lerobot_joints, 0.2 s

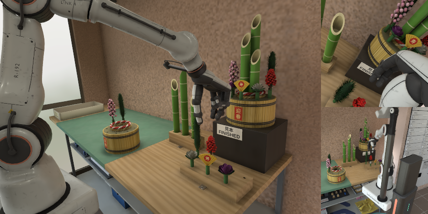R joints 34 7 107 11 38 -40, 585 -280 238, -1 2 -100, 95 -30 -1, 63, tips 21 24 177, 34 109 178, 9 109 178, -14 57 93, -30 56 85. Torso joints 496. Base. Camera -79 -586 461, 76 61 -23, 61 -79 -7
{"j1.pos": 34.2, "j2.pos": 7.3, "j3.pos": 106.9, "j4.pos": 10.7, "j5.pos": 37.8, "j6.pos": -40.2, "grip.pos": 47, "thumb_x.pos": 20.8, "thumb_y.pos": 24.4, "thumb_z.pos": 177.0, "index_x.pos": 33.8, "index_y.pos": 109.3, "index_z.pos": 178.4, "middle_x.pos": 8.8, "middle_y.pos": 108.9, "middle_z.pos": 177.9, "ring_x.pos": -13.6, "ring_y.pos": 56.7, "ring_z.pos": 93.4, "little_x.pos": -30.3, "little_y.pos": 55.8, "little_z.pos": 84.9, "t1.pos": 496.3, "forward.pos": 0.0, "left.pos": 0.0, "turn_left.pos": 0.0}

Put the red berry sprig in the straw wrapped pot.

{"j1.pos": 34.5, "j2.pos": 9.4, "j3.pos": 109.0, "j4.pos": 12.2, "j5.pos": 31.7, "j6.pos": -38.5, "grip.pos": 47, "thumb_x.pos": 21.0, "thumb_y.pos": 24.5, "thumb_z.pos": 177.0, "index_x.pos": 33.8, "index_y.pos": 109.5, "index_z.pos": 178.4, "middle_x.pos": 8.8, "middle_y.pos": 108.8, "middle_z.pos": 177.8, "ring_x.pos": -13.7, "ring_y.pos": 56.1, "ring_z.pos": 93.3, "little_x.pos": -30.1, "little_y.pos": 55.8, "little_z.pos": 85.0, "t1.pos": 496.3, "forward.pos": 0.0, "left.pos": 0.0, "turn_left.pos": 0.0}
